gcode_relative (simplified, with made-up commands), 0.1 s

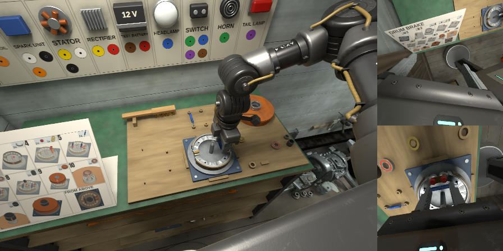R 433 -251 83, 0 0 -100, -100 9 0, 43. L 372 342 496, 16 -15 -97, -55 -84 4, 110. Base. Head -18 50. Camera 123 -24 630, 61 -20 -77, -31 -95 0

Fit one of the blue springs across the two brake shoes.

T1 G91 G1 X0.0 Y-0.1 Z-1.3 A0.0 B0.0 C0.0 S33.1
